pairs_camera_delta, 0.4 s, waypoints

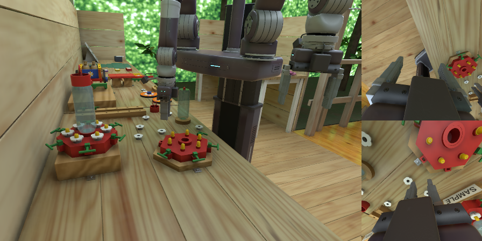R -61 -21 852, -5 93 37, -13 36 -92, 30. L 308 -49 537, -4 93 36, -98 -11 18, 94. Base. Camera 405, 4 -93 -37

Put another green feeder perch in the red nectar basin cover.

R: position x=-87 y=-13 z=+24 rotation rx=-0.9 ry=+40.3 rz=+17.0 | L: rotation rx=+0.0 ry=+0.0 rz=-0.1 | base forward=+0 left=+0 turn_left=+0.0
